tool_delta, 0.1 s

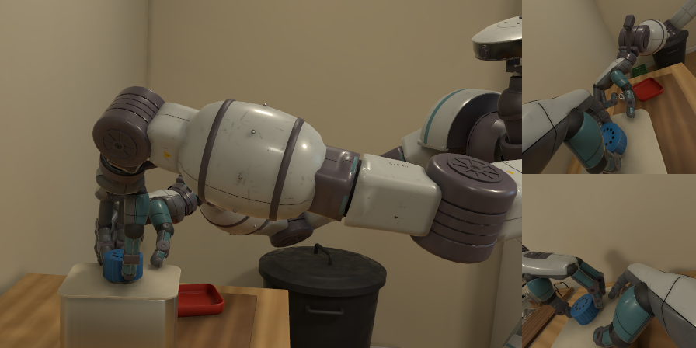R -198 348 1031, 5 52 -85, -100 -1 -6, 43, tips 26 14 154, 24 100 155, 9 54 91. L -198 327 967, -1 100 0, 44 1 -90, 56, tips 21 -16 153, 30 -92 155, 6 -92 154. Camera 528, 1 19 98, 100 -6 0

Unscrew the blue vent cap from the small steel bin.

R493501506501499501505t495497500i498505500m500500500 L498499502499500498484t501489499i500504499m500500499
